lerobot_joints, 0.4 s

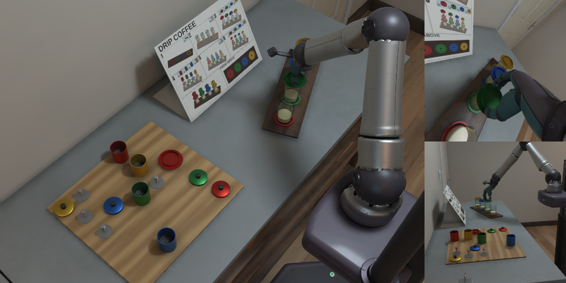R joints 50 46 20 96 -84 27 97, 513 -362 993, 0 1 -100, 47 -88 0, 54, tips 15 12 125, 24 80 126, 6 80 126, -10 42 56, -22 41 51. Torso joints 804. Base. Camera -35 720 2180, 39 -46 -80, -76 -65 0
{"j1.pos": 49.6, "j2.pos": 46.1, "j3.pos": 19.7, "j4.pos": 95.7, "j5.pos": -84.4, "j6.pos": 26.7, "j7.pos": 96.6, "grip.pos": 56, "thumb_x.pos": 14.9, "thumb_y.pos": 11.5, "thumb_z.pos": 124.5, "index_x.pos": 23.7, "index_y.pos": 80.2, "index_z.pos": 125.8, "middle_x.pos": 5.9, "middle_y.pos": 80.0, "middle_z.pos": 125.7, "ring_x.pos": -9.9, "ring_y.pos": 42.2, "ring_z.pos": 56.3, "little_x.pos": -21.6, "little_y.pos": 41.2, "little_z.pos": 51.0, "t1.pos": 804.0, "forward.pos": 0.0, "left.pos": 0.0, "turn_left.pos": 0.0}

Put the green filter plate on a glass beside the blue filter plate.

{"j1.pos": 49.1, "j2.pos": 46.6, "j3.pos": 19.3, "j4.pos": 95.6, "j5.pos": -85.2, "j6.pos": 26.6, "j7.pos": 97.6, "grip.pos": 41, "thumb_x.pos": 15.3, "thumb_y.pos": 25.3, "thumb_z.pos": 123.4, "index_x.pos": 22.8, "index_y.pos": 73.0, "index_z.pos": 125.3, "middle_x.pos": 6.0, "middle_y.pos": 72.6, "middle_z.pos": 124.4, "ring_x.pos": -10.0, "ring_y.pos": 42.4, "ring_z.pos": 56.2, "little_x.pos": -20.8, "little_y.pos": 40.4, "little_z.pos": 51.4, "t1.pos": 804.0, "forward.pos": -0.1, "left.pos": -0.1, "turn_left.pos": 0.0}
